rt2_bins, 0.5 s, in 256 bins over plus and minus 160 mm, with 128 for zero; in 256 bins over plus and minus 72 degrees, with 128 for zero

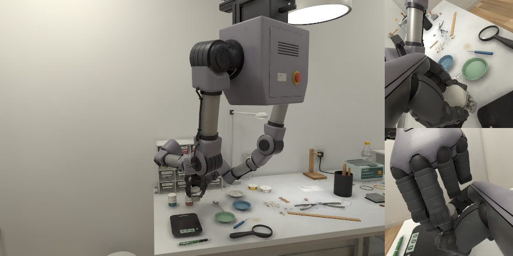R 349 46 863, -49 67 -56, 78 63 7, 38, tips 16 18 124, 23 70 125, 5 72 125, -12 43 56, -28 40 51. L 351 44 898, 0 0 -100, 46 89 0, 36, tips 18 -20 124, 23 -72 126, 5 -70 125, -12 -43 56, -28 -40 51. Base. Camera -511 743 1332, 77 -62 -13, -63 -78 -3

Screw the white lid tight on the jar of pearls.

0 128 128 128 129 128 131 193 128 128 128 128 128 128 128 128 128 128 128 128 128 128 128 128 128 128 128 128 122 197 127 128 128 128 128 128 128 128 128 128 128 128 128 128 128 128 128 128
